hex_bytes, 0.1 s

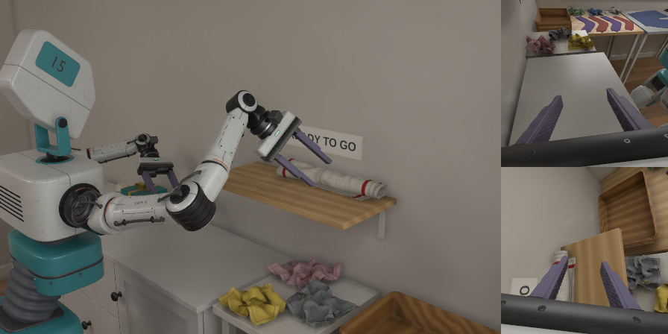R 169 393 1275, 74 67 6, -60 71 -38, 62. L -299 623 1743, 43 55 -72, -79 -17 -60, 85. Base. Camera 839, 0 29 96, 100 1 0

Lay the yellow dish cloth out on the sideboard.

7CF8587A37D27E279BBBE80080080080080080055F800800800
